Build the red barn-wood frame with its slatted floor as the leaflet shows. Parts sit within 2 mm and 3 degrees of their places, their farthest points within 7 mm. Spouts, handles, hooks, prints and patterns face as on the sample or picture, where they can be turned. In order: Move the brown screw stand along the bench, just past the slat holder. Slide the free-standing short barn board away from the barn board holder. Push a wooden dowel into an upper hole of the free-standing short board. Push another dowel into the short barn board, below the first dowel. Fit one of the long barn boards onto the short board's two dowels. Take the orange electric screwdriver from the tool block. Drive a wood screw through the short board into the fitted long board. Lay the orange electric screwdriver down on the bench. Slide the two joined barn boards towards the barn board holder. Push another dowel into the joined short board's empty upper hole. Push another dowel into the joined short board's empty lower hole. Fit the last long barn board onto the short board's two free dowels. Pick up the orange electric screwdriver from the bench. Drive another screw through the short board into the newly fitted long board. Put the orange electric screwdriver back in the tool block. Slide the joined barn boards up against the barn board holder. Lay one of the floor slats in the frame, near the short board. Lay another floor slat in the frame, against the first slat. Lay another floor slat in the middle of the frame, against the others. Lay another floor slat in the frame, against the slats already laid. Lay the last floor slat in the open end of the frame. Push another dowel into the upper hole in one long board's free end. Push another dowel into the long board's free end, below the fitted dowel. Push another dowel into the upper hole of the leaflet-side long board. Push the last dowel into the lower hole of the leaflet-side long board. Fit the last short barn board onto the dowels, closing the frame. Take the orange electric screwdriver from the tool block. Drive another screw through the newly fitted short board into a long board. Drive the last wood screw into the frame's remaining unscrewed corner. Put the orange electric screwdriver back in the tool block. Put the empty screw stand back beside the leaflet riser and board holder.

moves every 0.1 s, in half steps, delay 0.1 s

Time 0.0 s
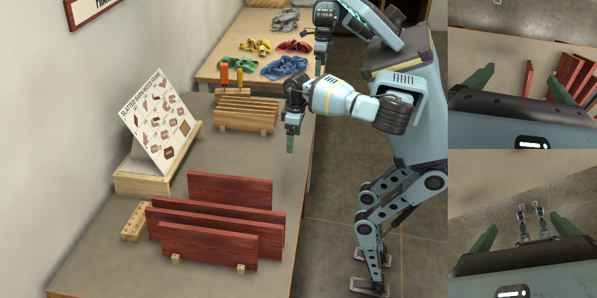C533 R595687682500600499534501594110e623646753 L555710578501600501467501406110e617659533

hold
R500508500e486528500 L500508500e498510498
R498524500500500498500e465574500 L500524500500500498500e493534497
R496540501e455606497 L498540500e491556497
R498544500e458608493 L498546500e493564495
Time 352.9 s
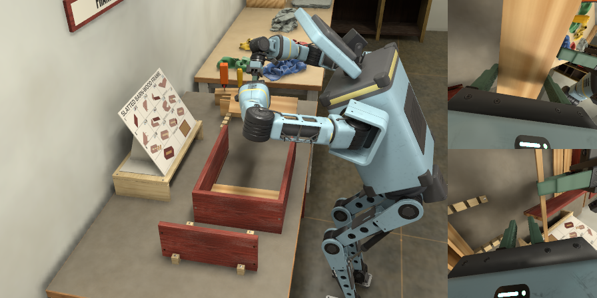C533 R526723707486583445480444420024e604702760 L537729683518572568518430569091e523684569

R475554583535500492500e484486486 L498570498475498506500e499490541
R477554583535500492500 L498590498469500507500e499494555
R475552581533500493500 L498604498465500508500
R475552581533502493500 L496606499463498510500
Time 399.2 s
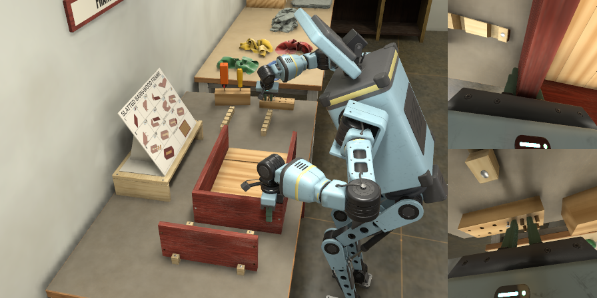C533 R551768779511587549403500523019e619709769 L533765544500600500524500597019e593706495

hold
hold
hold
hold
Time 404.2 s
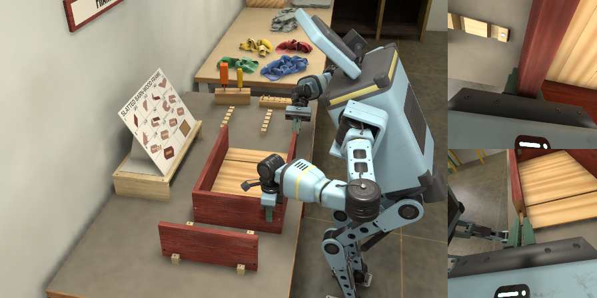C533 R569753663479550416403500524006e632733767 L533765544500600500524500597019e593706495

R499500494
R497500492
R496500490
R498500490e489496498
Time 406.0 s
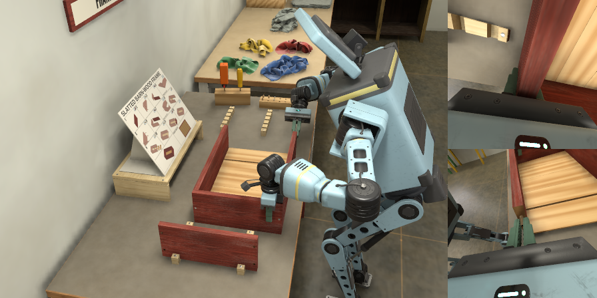C533 R568753659479550416403500524006e628734766 L533765544500600500524500597019e593706495

R500500500500500500509
hold
hold
hold
R500500502
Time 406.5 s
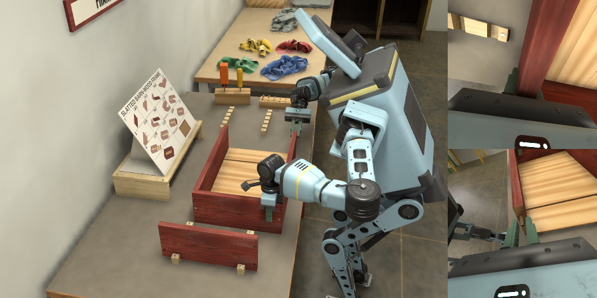C533 R568753659479550416403500524015e628734765 L533765544500600500524500597019e593706495

R501498506
R504498512
R505496515
R505496517
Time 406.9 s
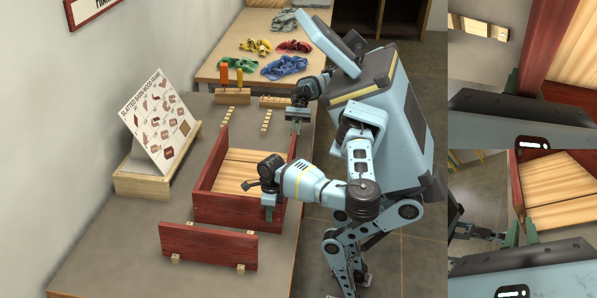C533 R569753661479550416403500524015e629733766 L533765544500600500524500597019e593706495

R505496515
R502498512
R501500508
hold
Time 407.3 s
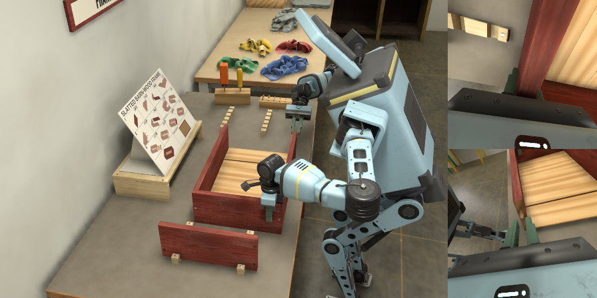C533 R570752664479550416403500524015e632732768 L533765544500600500524500597019e593706495

hold
R500498500500500500485
hold
hold
hold
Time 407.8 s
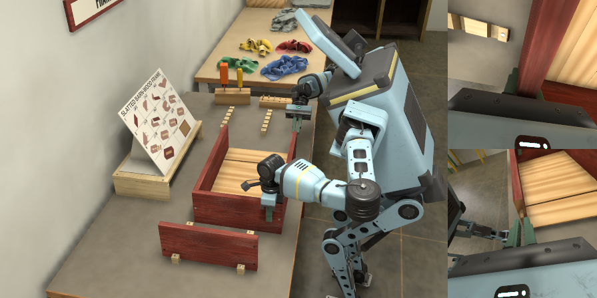C533 R570752664479550416403500524001e632732768 L533765544500600500524500597019e593706495

hold
R498500498
R497500494
R498500490
R498500486 L500500502
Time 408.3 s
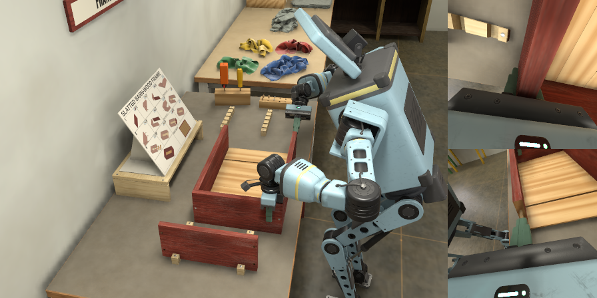C533 R569752664479550416403500524000e632732768 L533765544500600500524500597019e593706495

R497500482 L501500504
R495500483 L501500508
R495500481 L502500510
R494500477 L502500514
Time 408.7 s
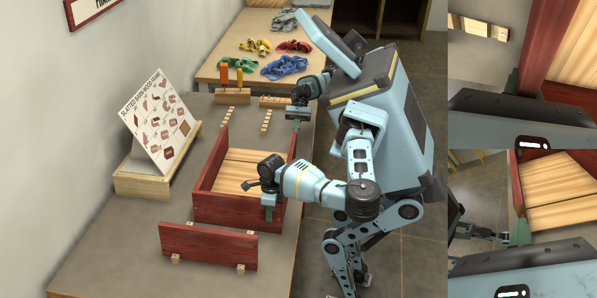C533 R569752661479550416403500524000e629733766 L533765544500600500524500597019e593706495

R494500477 L505500517
R494500477 L505500519
R495500481
R494502479 L506500521
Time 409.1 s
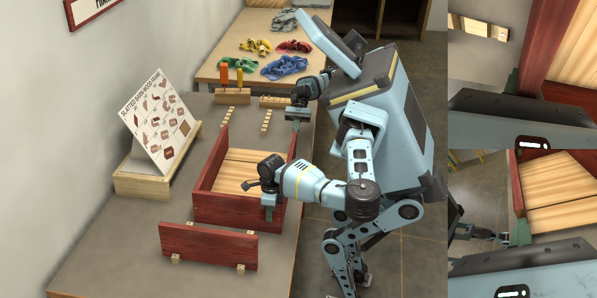C533 R568752658479552417403500524000e626733765 L533765544500600500524500597019e593706495

hold
R494502479
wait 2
R495502483 L503500520
R498502488 L503500516
R500502502 L502500512
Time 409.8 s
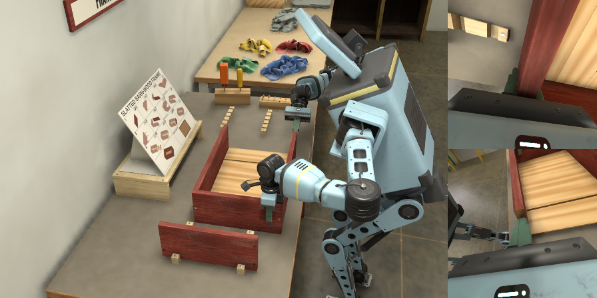C533 R568752658479552417403500524000e626733765 L533765544500600500524500597019e592706495

R505502515 L501500506
R507502533 L500500502
R508502547502500500520e536478521 L500500498
R502504561512500496500 Le504508499
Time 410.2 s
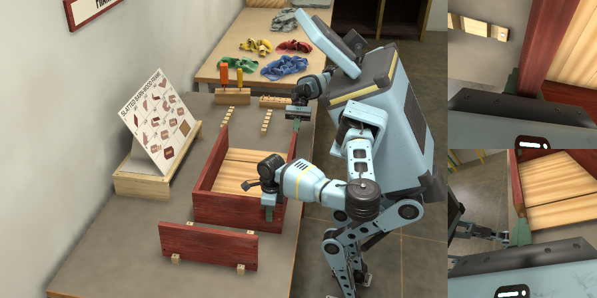C533 R569752663479551416403500524000e630733767 L533765544500600500524500597019e593706495

R493506570519500495500
R487510579529500493500
R484512588535500492500
R481512594537500492500
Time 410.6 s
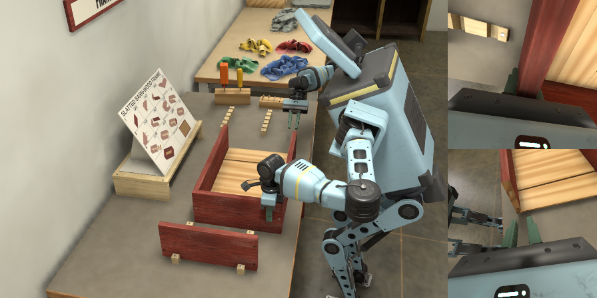C533 R568754680482565426403500524020e635725771 L533765544500600500524500597019e593707495

R481512594537500492500
R483512592539500492500
R483510592539500492500e487466504
R481510594539500490500e484468503
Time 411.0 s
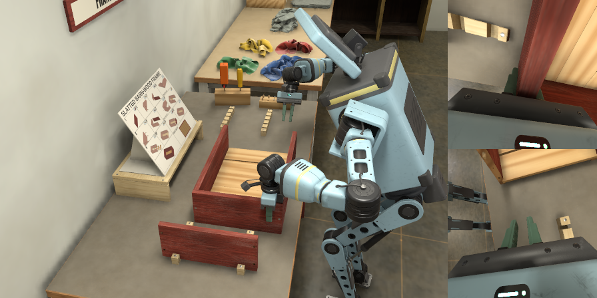C533 R564756700487584448403499524020e635718773 L533765544500600500524500597019e593707495

R481508594537500490500e484474501
R483508592537498492500
R483508594539498492500
R481506594539500492500
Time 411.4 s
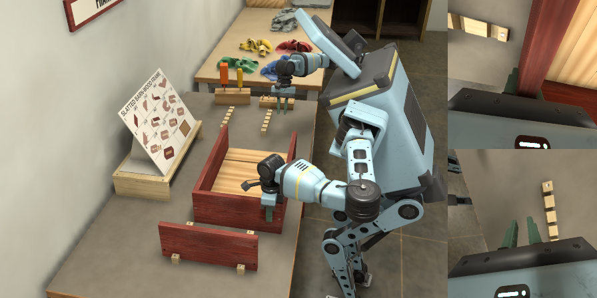C533 R561758721493596473403500523020e632712773 L533765544500600500524500597019e593707495

R481506594539500492500
R483506594539500492500
R481504594539500492500
R481504594537500492500e481482495
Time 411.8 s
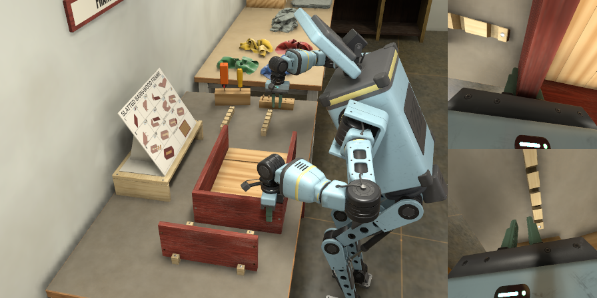C533 R557759742500600502403500523020e628709772 L533765544500600500524500597019e593707495

R483504594537498492500
R483502594539498492500
R483502592539500492500
R483502582534500495500
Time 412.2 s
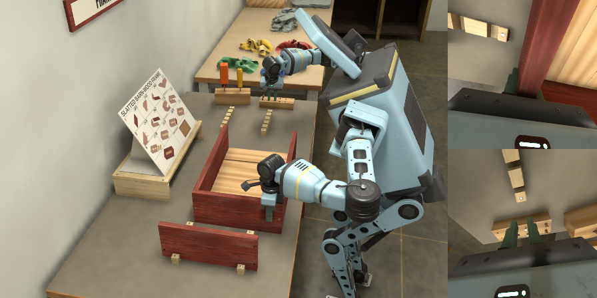C533 R553759764507595530403500523020e623706771 L533765544500600500524500597019e593707495

R485500571530498495500
R490500550522498496500
R493500530514500498500
R496500513
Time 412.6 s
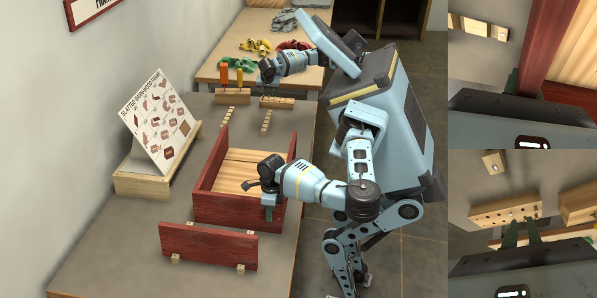C533 R551760777511588547403500522020e620706770 L533765544500600500524500597019e593707495

hold
hold
R501504504
R502508510
R503514520
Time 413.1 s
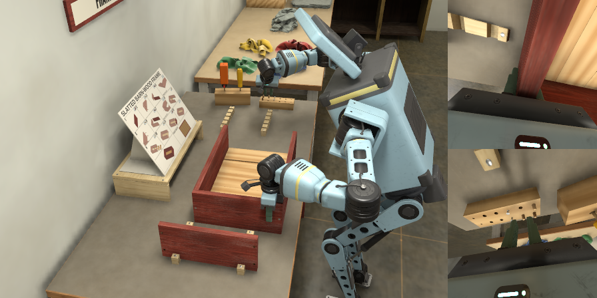C533 R550760778511587549403500523020e619706769 L533765544500600500524500597019e593707495

R504518528
R507522529
R504524528
R503522520
